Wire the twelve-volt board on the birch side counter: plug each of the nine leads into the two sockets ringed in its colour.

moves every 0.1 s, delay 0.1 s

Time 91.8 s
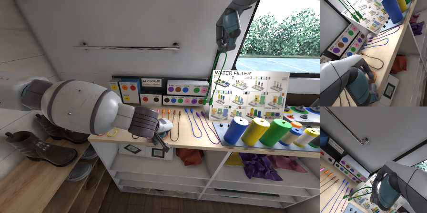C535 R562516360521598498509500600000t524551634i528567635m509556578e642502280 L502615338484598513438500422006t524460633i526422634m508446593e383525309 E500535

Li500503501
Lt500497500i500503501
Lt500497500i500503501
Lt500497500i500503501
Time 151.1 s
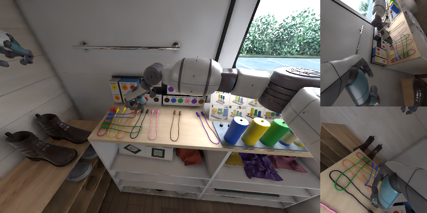C535 R471598375502598521400500509000t524551635i528567635m508556578e599539319 L363529358475587543414500450016t524467633i526416635m509446593e330529227 E500535

R521532498e519516492
R517527499e513514494
R515525499e512512494
R510518499
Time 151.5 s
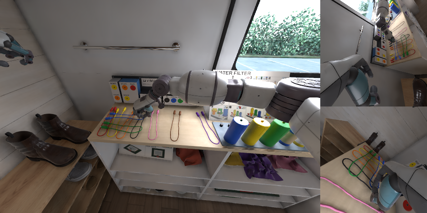C535 R478610375502598521400500509000t524551635i528567635m508556578e605545317 L363529358475587543414500450016t524467633i526416635m509446593e330529227 E500535

R507512499
R504505499
hold
Rt501507496i500494497
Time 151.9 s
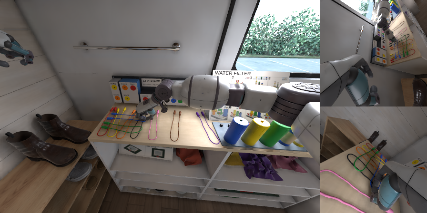C535 R480613375502598521400500509000t524551634i528568635m508556578e606547316 L363529358475587543414500450016t524467633i526416635m509446593e330529227 E500535

Rt501508495
Rt501509495i501493496
Rt502510494i502492496
R500501501m500500501
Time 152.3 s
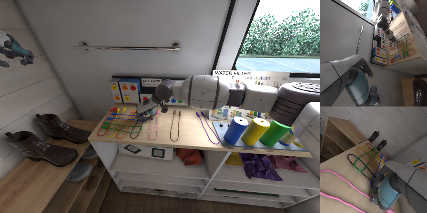C535 R480613374502598521400500509000t524551634i528568635m508556578e607547316 L363529358475587543414500450016t524467633i526416635m509446593e330529227 E500535

R500498501t501504496i500497497m500499504
R500495500t500492498i498507499m500499507
Rt500484500i498514500m500498510
Rt500483502i498514501m500499510
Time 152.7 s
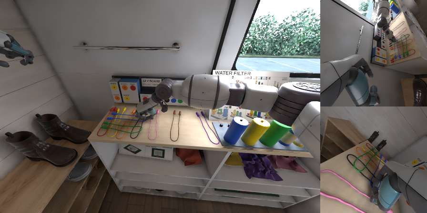C535 R480611375502598521400500509000t524548632i527571634m508555584e607546316 L363529358475587543414500450016t524467633i526416635m509446593e330529227 E500535

Rt500489501
R499498500m500500504
R500493500t500499499
R500486500
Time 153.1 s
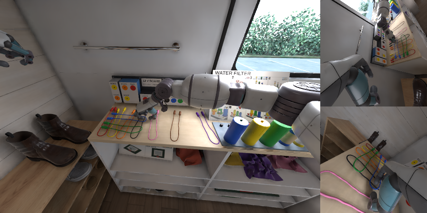C535 R480611374502598521400500509014t524534634i526582635m508554592e606546316 L363529358475587543414500450016t524467633i526416635m509446593e330529227 E500535

R500481500
R500480500e501488500
R500483500
R500488501
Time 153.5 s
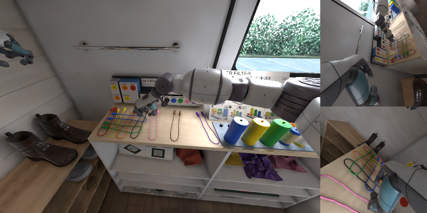C535 R480603374502598521400500509014t524534633i526582635m508554593e607543316 L363529358475587543414500450016t524467633i526416635m509446593e330529227 E500535

R500494501
R500498500
hold
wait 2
R507501497500504500500
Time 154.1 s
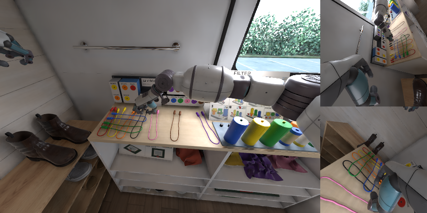C535 R480601374502598521400500509014t524534633i526582635m508554593e607541316 L363529358475587543414500450016t524467633i526416635m509446593e330529227 E500535

R515501493500508500500
R523501489500511500500
R527501486500513500500e526492485
R531502484500516500500e530492482
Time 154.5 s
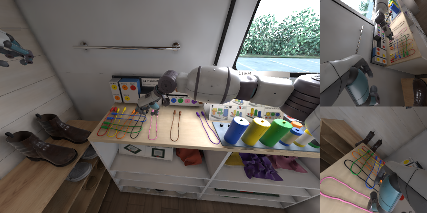C535 R487601371504598520402500520014t524534633i526582635m508554593e615539311 L363529358475587543414500450016t524467633i526416635m509446593e330528227 E500535

R534501482500518500500e531494480
R537503481500519500500e532498478
R538502481500519500500e531499477
R538502481500519500500e529500477
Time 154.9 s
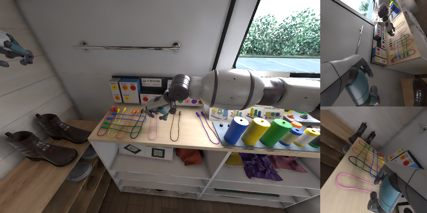C535 R501602364509598519410499544014t524534633i526582635m508554593e628538302 L363529358475587543414500450016t524467633i526416635m509446593e330529227 E500535

R537502481500519500500
R537502481500519499500
R537503481499519499500
R537502482499519499500e522501478
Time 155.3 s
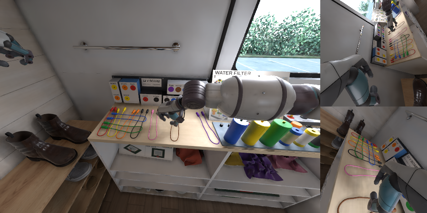C535 R517603356513598516426499567014t524534633i526582635m508554593e639539293 L363529358475587543414500450016t524467633i526416635m509446593e330529227 E500535

R537502482500519499500e521500478
R537501482500519499500e521501477
R538503481500519499500e519502477
R538502482500519499500e518501477
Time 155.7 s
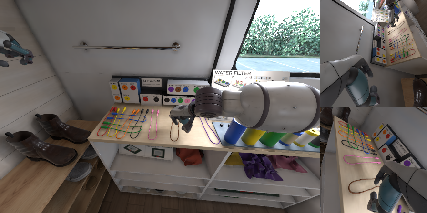C535 R532604348517598512446499584014t524534633i526582635m508554593e648540283 L363529358475587543414500450016t524467633i526416635m509446593e330529227 E500535

R538503482499519499500e517503477
R538502482499519499500e516501477
R538502481499519499500e515500477
R537502481500519499500e516501476
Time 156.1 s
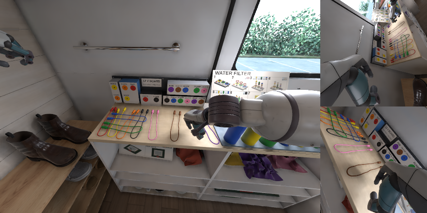C535 R548605340519598506471500596014t524534633i526582635m508554593e655541272 L363529358475587543414500450016t524467633i526416635m509446593e330529227 E500535

R536502483500519499500e513503478
R532502484499517499500e511500481
R527503487499514499500
R521502491499510499500
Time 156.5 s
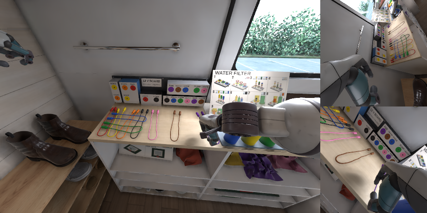C535 R560606334520598502493499600014t524534633i526582635m508554593e659541265 L363529358475587543414500450016t524467633i526416635m509446593e330529227 E500535

R515501493500508499500
R513501494500506499500
R511501494500506499500
R507501496
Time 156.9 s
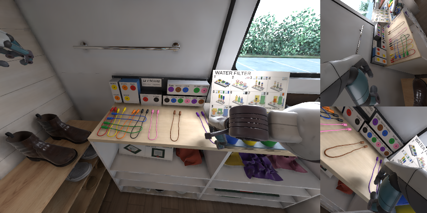C535 R568606330521598499506499600014t524534633i526582635m508554593e662542259 L363529358475587543414500450016t524467633i526416635m509446593e330529227 E500535

hold
R500500500499500500500
hold
hold
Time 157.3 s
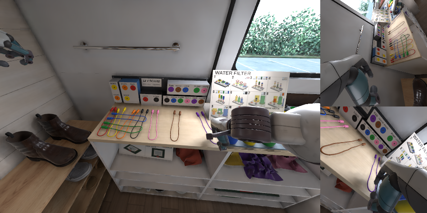C535 R569606329521598498509500600014t524534633i526582635m508554593e662542259 L363529358475587543414500450016t524467633i526416635m509446593e330529227 E500535

hold
R501507502
R502514503
R502517502
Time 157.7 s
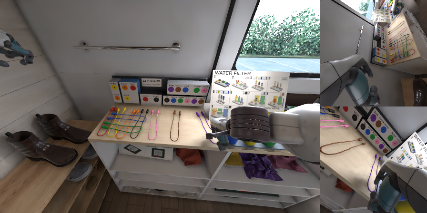C535 R570608330521598498509500600014t524534633i526582635m508554593e662542259 L363529358475587543414500450016t524467633i526416635m509446593e330529227 E500535

R501515501
R500512500
R500510500
hold
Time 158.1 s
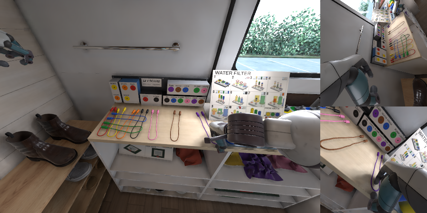C535 R570613330521598498509500600014t524534633i526582634m508554593e662545259 L363529358475587543414500450016t524467633i526416635m509446593e330529227 E500535

R500506499t500502500i500500502
Rt500505500i500497501
hold
hold
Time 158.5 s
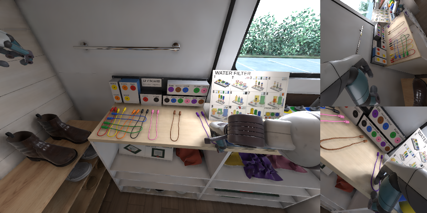C535 R570613331520598499509499600009t524538633i526580633m508554593e662545259 L363529358475587543414500450016t524467633i526416635m509446593e330529227 E500535

Ri500497502
hold
Ri500497502
Rt500502501i500497502
Rt500503500
Ri500497501
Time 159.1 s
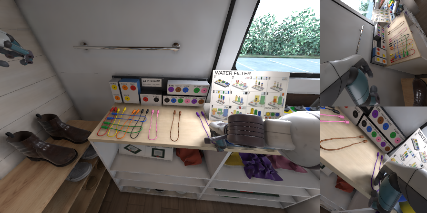C535 R570613331520598499509499600005t524541633i526577634m508554593e662545259 L363529358475587543414500450016t524467633i526416635m509446593e330529227 E500535

Rt500503500i500497501
Rt500503500i500497501
Ri500497502
Rt501503501i500497502
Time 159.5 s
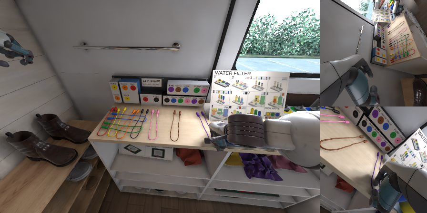C535 R570613331520598499509499600000t523544633i527574634m508554593e662545259 L363529358475587543414500450016t524467633i526416635m509446593e330529227 E500535

hold
Rt500503500i500497501
R500506499499500500500t500503500i500497501
Rt500503500
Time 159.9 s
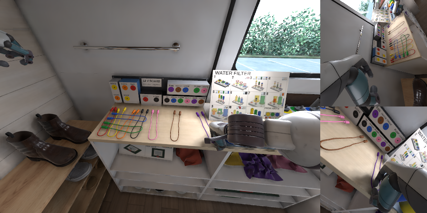C535 R570613331520598499509499600000t524547633i527571634m508554593e662545259 L363529358475587543414500450016t524467633i526416635m509446593e330529228 E500535

Rt500503501i500497502
Rt500503501
Rt500503500i500497501
Rt501504500i500497501
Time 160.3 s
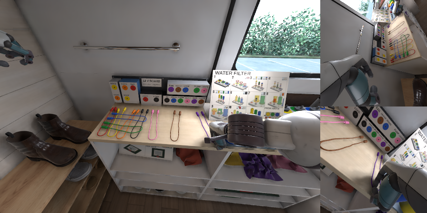C535 R570613331520598499509499600000t523549633i527569634m508554593e662545259 L363529358475587543414500450016t524467633i526416635m509446593e330529228 E500535

Rt501504500i500497501
Rt501504500i500497501
Rt501499500i500496501
Rt501502499i500499500
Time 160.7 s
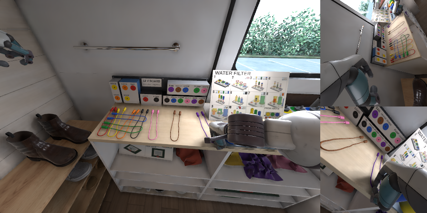C535 R570613331520598499509499600000t523550634i528567635m508554593e662545259 L363529358475587543414500450016t524467633i526416635m509446593e330529228 E500535

Rt502506497i501496498m500500497
Rt502510495i501494497m500499496
Rt502511495i501492497
R501506499m500500496
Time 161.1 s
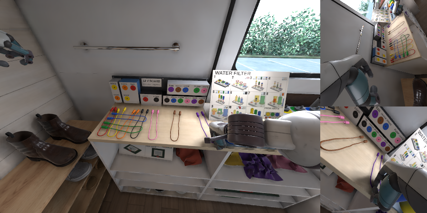C535 R570613331520598499509499600000t523550633i528567634m509553589e662545259 L363529358475587543414500450016t524467633i526416635m509446593e330529228 E500535

Rm500500496
Rm500500496
Rm500500496
R501505499m500500496
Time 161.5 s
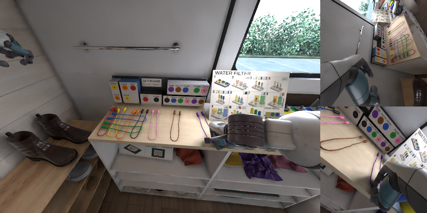C535 R570613331520598499509499600000t523550633i528567634m509553584e662545259 L363529358475587543414500450016t524467633i526416635m509446593e330529228 E500535

R501501499m500500496
R501495499m500501497e501493500
R501488500m500501498
R500480502m500501498
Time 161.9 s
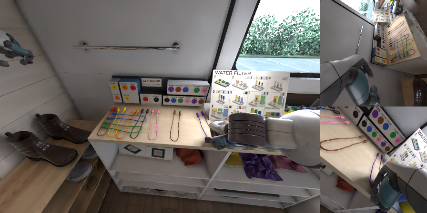C535 R570612330520598498509500600000t523550634i528567635m509554580e662544259 L363529358475587543414500450016t524467633i526416635m509446593e330528227 E500535

R499474507t502507496i501495498m500501498
R498469514t502506497i501496498
R496465520m500501499
R496463524e493484514
